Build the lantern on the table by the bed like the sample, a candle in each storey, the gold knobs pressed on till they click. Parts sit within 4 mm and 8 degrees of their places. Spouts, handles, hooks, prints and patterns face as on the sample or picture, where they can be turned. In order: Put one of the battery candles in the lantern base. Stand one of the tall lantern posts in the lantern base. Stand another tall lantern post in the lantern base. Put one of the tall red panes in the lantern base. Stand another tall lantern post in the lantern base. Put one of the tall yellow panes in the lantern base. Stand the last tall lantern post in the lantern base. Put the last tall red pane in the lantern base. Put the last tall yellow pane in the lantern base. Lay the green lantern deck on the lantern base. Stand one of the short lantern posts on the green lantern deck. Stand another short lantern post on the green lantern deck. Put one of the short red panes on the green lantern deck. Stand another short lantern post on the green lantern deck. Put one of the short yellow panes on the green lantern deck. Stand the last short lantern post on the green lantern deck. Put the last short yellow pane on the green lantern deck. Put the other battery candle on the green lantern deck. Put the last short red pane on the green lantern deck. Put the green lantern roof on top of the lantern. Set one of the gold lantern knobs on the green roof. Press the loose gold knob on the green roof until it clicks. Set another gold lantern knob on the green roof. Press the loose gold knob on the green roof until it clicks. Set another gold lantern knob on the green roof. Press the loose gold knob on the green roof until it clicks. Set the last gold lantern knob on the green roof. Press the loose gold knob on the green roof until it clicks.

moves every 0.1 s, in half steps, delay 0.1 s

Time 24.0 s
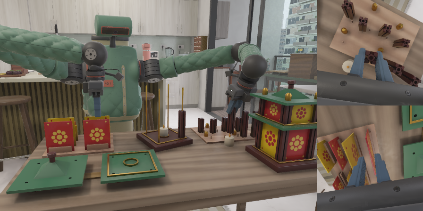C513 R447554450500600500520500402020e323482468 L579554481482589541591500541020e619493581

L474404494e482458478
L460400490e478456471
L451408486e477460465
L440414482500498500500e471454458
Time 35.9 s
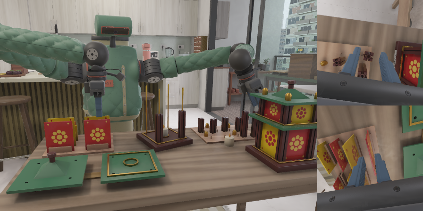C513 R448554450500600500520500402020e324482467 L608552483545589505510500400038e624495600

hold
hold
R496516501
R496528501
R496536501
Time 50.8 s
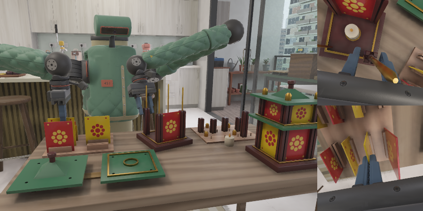C513 R413563455500600501520501402002e291493483 L490559478522589461412500452038e591472540

R501456504e505478503 L500460502
R500438502e505474505 L500446502
R503424503e506468507 L502434501
R509410504500504500500e512460505 L502416501
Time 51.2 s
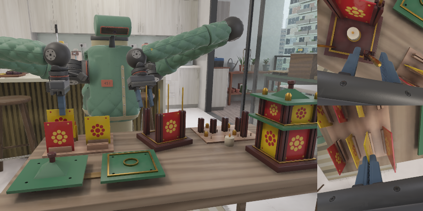C513 R413551455500600500520501402002e291488485 L490548478522589461412500452038e591467545

R521400503498508500500 L502402501
R545406507498518500500 L505396503e499460537
R567420510500528500500 L519402503500502500500e509468545
R583440512500534500500 L552424503500504500500e532494560
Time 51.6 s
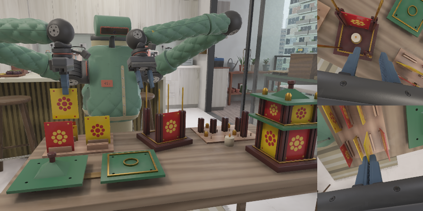C513 R421531456500600500508500400002e299477484 L492527478522589461412500452038e592459554

R590456514500538500500 L582456506500506500500e555524571
R593464515500538500500 L600490505498508500500e564548574
R590462514500538500500 L604514504498508500500e566558574
R588464515500538500500 L605526506500508500500e562564573
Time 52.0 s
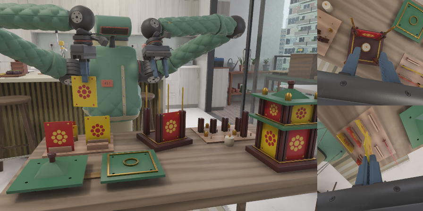C513 R440522459500600500480500402002e316466479 L511523479519589459410500457038e605467570

R588464515500538498500 L605524506500508498500e559566576
R588464513498538499500 L607524506500508498500e553568577
R586464513498538500500 L602526505500508500500e544564573
R586464513500538500500 L600524505500508500500e539562573
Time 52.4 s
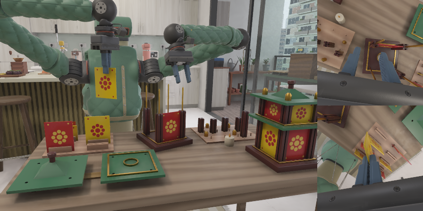C513 R459515461499600500453499412002e334455477 L534528479516589458407500463038e617481588

R584464514500538498500 L600524505500508498500e532558568
R583464512500538498500 L602524505500508498500e528558569
R583464512500538498500 L600524505500508500500e523558566
R586464513500538498500 L602524505500508500500e521558565
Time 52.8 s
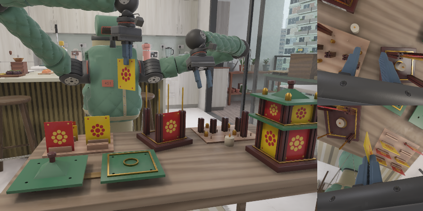C513 R478507463500600500431500428002e352446478 L556533480514589457405500468038e624494604

R584464514500538500500 L602524505500508498500e515550560
R578472513500534500500 L602524505498508499500e511546557
R563488511500528498500 L599524506498508500500e507542552
R541504506500520498500 L602528505500508500500
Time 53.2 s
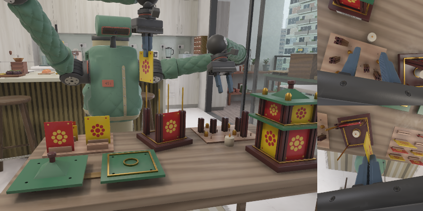C513 R495501466500600500415500447002e369439481 L578539481511589456403499474038e626505618

R519512503500510500500 L592534503500508498500
R504510501500504500500 L571550504500506498500
L549556504
L526548504
